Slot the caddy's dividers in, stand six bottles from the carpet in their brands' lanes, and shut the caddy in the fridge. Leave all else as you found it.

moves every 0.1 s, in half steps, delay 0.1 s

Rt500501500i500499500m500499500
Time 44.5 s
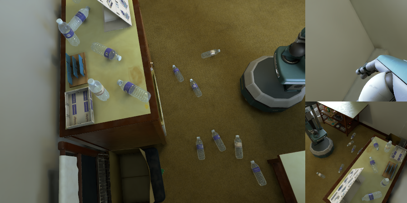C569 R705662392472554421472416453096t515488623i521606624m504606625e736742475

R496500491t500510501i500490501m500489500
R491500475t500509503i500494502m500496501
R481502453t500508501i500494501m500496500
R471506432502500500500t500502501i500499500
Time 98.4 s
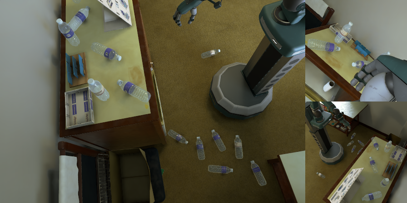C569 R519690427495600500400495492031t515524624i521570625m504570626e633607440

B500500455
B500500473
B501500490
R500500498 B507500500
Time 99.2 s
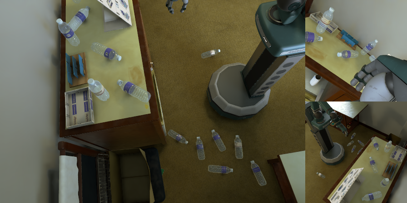C569 R508690439494600500400494501031t515524624i521570625m504570626e622607442

B552500500
B558500500
B563500500
B566500500
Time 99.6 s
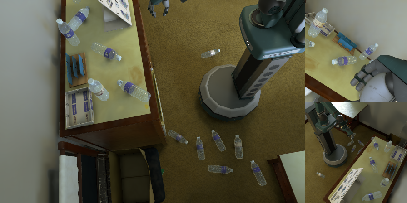C569 R483690436494600500400494501031t515524624i521570625m504570626e597607438

B568500499
B568500499
B566500500
B562500500
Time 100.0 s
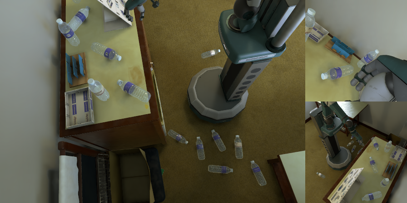C569 R454691433495600500400495501031t515524624i521570625m504570626e568607435

B557500500
B552500500
R502498500 B544500500
B535500499
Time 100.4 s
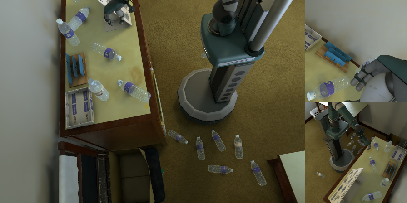C569 R431691430495600500400495501031t515524624i521570625m504570626e545607432

B526500499
B516500500
B506500502
B501500510
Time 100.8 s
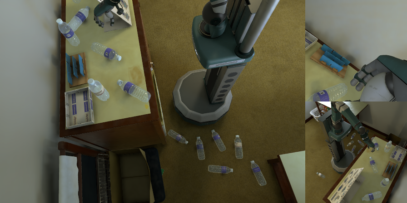C569 R423691429495600500400495501031t515524624i521570625m504570626e538607431

B499500526
R500500498 B499500542
B500500555
R500500498 B500500564
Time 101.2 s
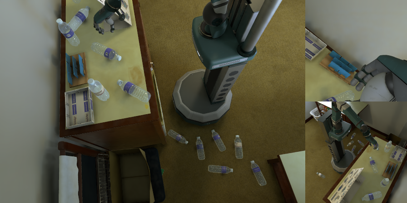C569 R425690412495600499401494490031t515524624i521570625m504570626e538607427

R500500498 B500500568
B500500568
B500500562
B500500552
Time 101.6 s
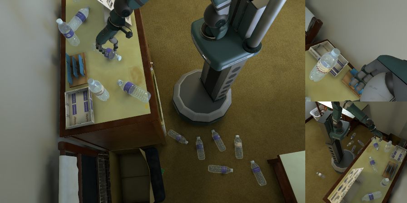C569 R432690383495600498405495470031t515524624i521570625m504570626e540607421

B500500538
R499500502 B500500521
R499500502 B504500507
R499500502 B515500499
